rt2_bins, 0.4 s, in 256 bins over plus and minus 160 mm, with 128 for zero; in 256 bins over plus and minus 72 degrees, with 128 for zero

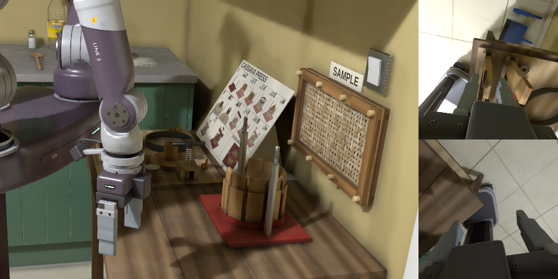R 310 -158 143, 0 0 -100, 0 -100 0, 94. L -119 650 118, 0 -1 -100, 86 51 0, 33. Base. Camera 653 -962 624, -23 92 -33, 96 26 7

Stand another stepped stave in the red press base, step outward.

0 128 128 128 128 128 128 0 128 128 128 128 129 128 255 128 128 128
